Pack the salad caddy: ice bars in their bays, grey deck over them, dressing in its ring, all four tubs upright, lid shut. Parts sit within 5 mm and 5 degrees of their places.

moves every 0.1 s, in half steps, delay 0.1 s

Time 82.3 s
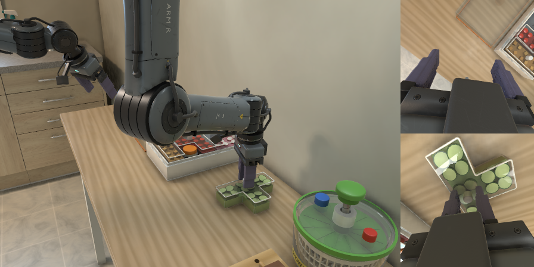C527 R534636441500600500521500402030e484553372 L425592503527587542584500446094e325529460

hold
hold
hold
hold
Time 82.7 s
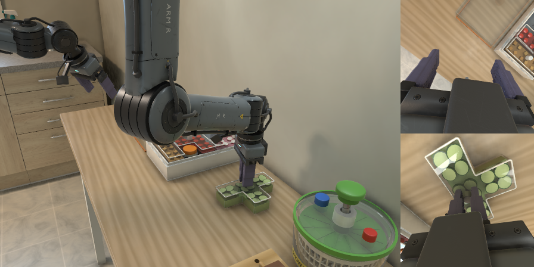C527 R534636441499600499521499402015e484553372 L425592503527587542584500446094e325529460

hold
R500486500
R500464503
R493438519
R483414547
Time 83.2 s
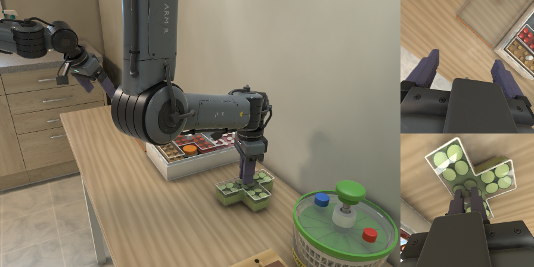C527 R534630442499600499521500402015e481553373 L425592503527587542584500446094e325529460

R472412576
R464428598
R460446611
R456462618
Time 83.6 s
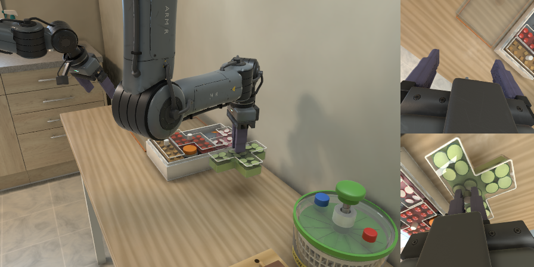C527 R527613460500600499521499402015e485554383 L425592503527587542584500446094e325529460

R454472623
R454480623
R454490623
R454498623
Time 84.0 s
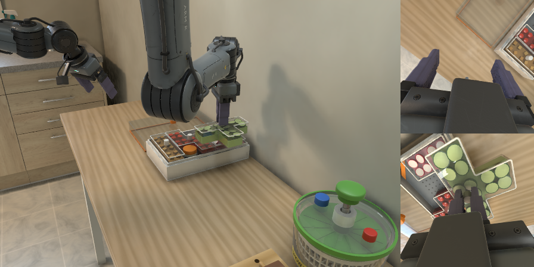C527 R517608487500600499521499402015e492553403 L425592503527587542584500446094e325529460

R456506615
R462516600
R473526568
R487534534
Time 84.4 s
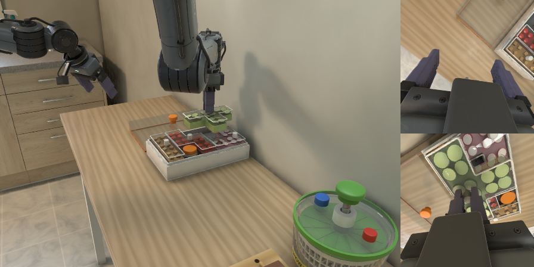C527 R508610510500600499521499402015e495546423 L425592504527587542584500446094e325529460

R496530510
R500514500
hold
hold
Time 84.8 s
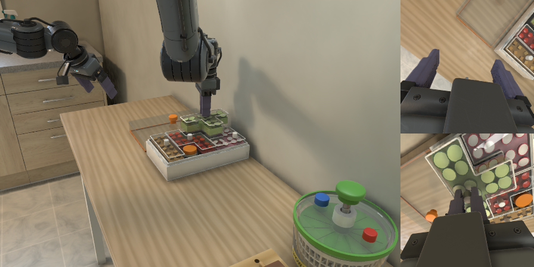C527 R507615513500600499521500402015e495545425 L425592503527587542584500446094e325529460

R500502500
R499506501
R500508503
R500508503
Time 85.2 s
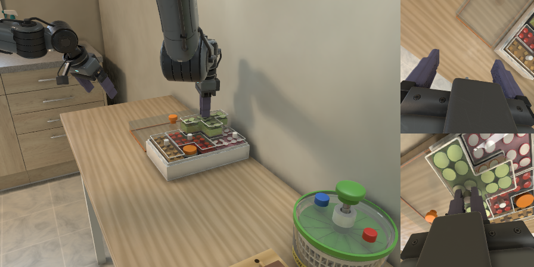C527 R507616513499600499521499402015e495545425 L425592503527587542584500446094e325529460

R500508500
R500510500
R500510500
R501508501
